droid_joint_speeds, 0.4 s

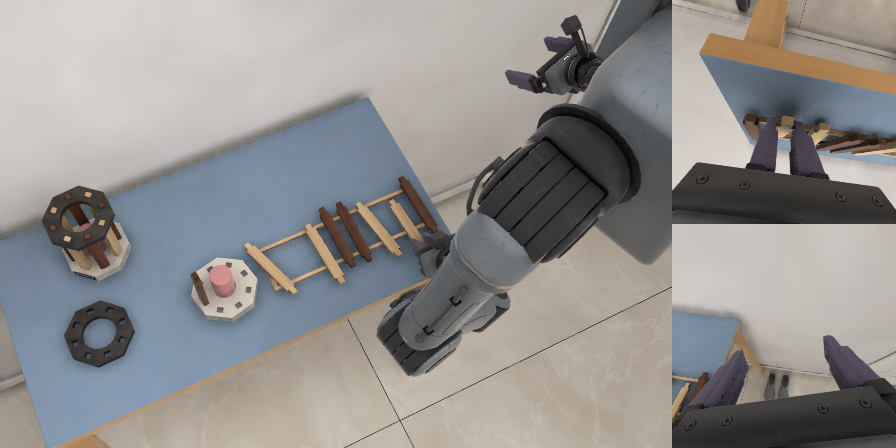R joints -49 -8 -1 129 9 -28 163, 317 -263 287, 77 -14 -62, -6 -99 15, 94. L joints 8 21 -98 69 46 -29 51, 264 62 33, 67 -21 -72, 30 95 0, 20. Torso joints 683. Base. Camera -79 687 1493, 30 -33 -90, -70 -71 2

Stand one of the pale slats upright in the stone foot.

[0.00, 0.00, 0.00, 0.00, 0.00, 0.00, 0.00, 0.00, 0.04, 0.20, -0.02, 0.45, 0.10, -0.16, -0.26, 1.00, 0.000, 0.000, 0.000, 0.000]
